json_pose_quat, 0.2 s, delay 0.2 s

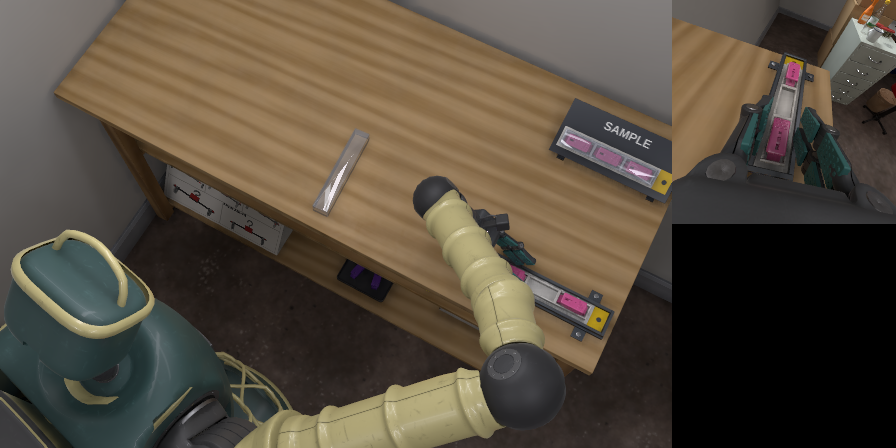R 709 -354 53, 19 -78 -60, -97 -23 0, 40. Camera 123 -471 1567, 26 27 -93, 67 -74 -3
{"arm": {"position": [0.709, -0.354, 0.053], "rotation": [0.279, 0.701, -0.554, 0.353], "gripper": 0.040}}

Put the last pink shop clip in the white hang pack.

{"arm": {"position": [0.712, -0.300, 0.086], "rotation": [0.267, 0.723, -0.524, 0.362], "gripper": 0.056}}
